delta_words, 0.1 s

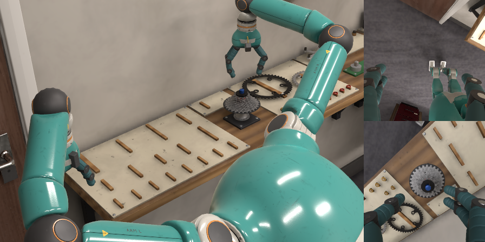R 162 880 1678, -1 100 0, -100 -1 -3, 67, tips 0 -43 146, 12 42 147, -12 42 147. L -280 808 980, 0 100 0, 50 0 87, 126, tips 0 75 145, 12 -74 147, -12 -74 147. Base. Camera 1913, -3 53 85, 100 5 0

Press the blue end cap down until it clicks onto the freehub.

R right 19 up 24 near 24 tipaway 0 open 46t500473500i500525500m500526500 L right 0 B500500500
